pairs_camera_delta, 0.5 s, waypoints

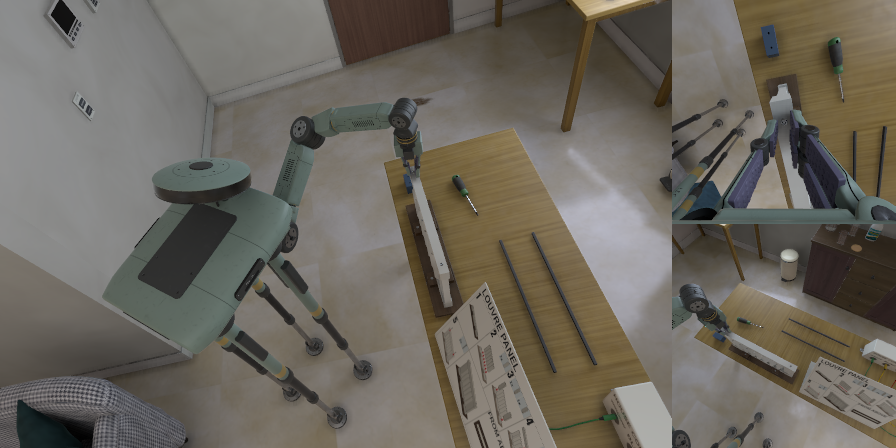R 256 -181 1438, 26 56 79, 96 -9 -25, 15. Base. Camera 2170, -26 -56 -79

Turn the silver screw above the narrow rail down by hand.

position x=+6 y=-1 z=+1 rotation rx=-14.1 ry=-30.3 rz=-43.0 grip=-15 | base forward=+0 left=+0 turn_left=+0.0
